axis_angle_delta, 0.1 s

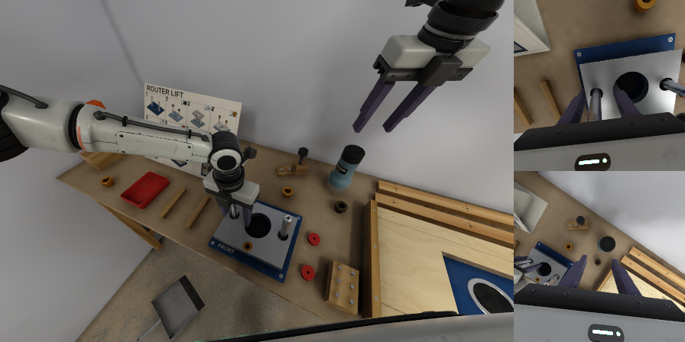R 465 -310 299, 21 -2 -98, -9 -100 0, 60. L 406 26 41, 0 0 -100, -50 -87 0, 61. Base. Head -6 47. Camera 150 -8 514, 68 -7 -73, -10 -99 0

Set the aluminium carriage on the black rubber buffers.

right position: 0.0 0.0 0.1; gripper: 5.6
left position: -0.1 -0.1 0.0; rotation: -0.40 0.70 0.58 0.1; gripper: 8.0
base: 0.0 0.0 0.0
